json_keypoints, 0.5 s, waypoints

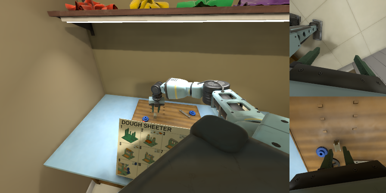R 507 -428 905, -1 0 -100, -59 -80 0, 31. L 14 323 417, -1 0 -100, 2 100 0, 110. Base. Camera 106 -49 1443, 67 -46 -59, -57 -82 0
{"right": {"points": [507.6, -428.4, 1024.5, 522.2, -407.6, 904.4, 491.7, -449.0, 904.6]}, "left": {"points": [14.9, 324.0, 537.1, 15.0, 388.4, 416.8, 12.8, 258.4, 417.4]}, "base": [0.0, 0.0, 0.000]}

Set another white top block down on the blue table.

{"right": {"points": [507.8, -425.0, 986.4, 522.1, -405.2, 866.2, 491.2, -446.3, 866.7]}, "left": {"points": [14.9, 324.0, 537.1, 14.9, 388.5, 416.8, 12.7, 258.5, 417.4]}, "base": [0.0, 0.1, 0.000]}
